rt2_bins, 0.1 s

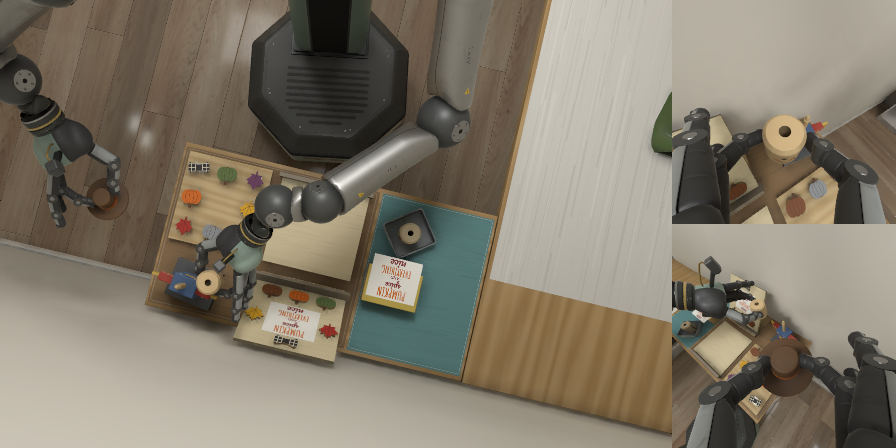R 524 -360 381, 64 36 -68, 49 -87 1, 26, tips 0 -22 144, 23 78 145, 0 22 146, -23 78 145. L 667 -183 242, 60 -55 -58, -68 -74 0, 41, tips 0 30 144, 23 -87 141, 0 -28 146, -23 -79 145. Base. Camera 615 48 1454, -6 0 -100, -6 100 1

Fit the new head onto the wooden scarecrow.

0 128 128 128 128 128 128 232 128 128 128 128 128 128 128 128 128 128 128 128 131 112 128 129 128 124 202 128 128 128 128 128 128 128 128 128 128 128 128 128 128 128
